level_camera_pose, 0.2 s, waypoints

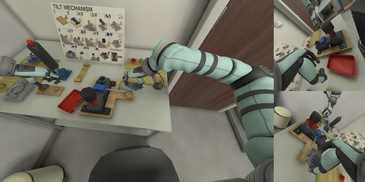R -2 343 246, 0 100 0, -95 -1 32, 54, tips 13 8 105, 20 74 105, 5 75 105. L -352 330 231, 0 100 0, -88 0 -48, 10, tips 14 -23 90, 15 -56 91, 5 -36 62. Base. Head -6 42. Camera 441, 3 85 53, 100 -3 0
R499586312500600500405499532054t500500500i500500500m500500500 L412583308500600500412500452010t500500500i500500500m500500500 B500500500 E500500

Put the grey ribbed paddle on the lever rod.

R499587309500600500402500517039t501515499i499494500m500492499 Lt500501500
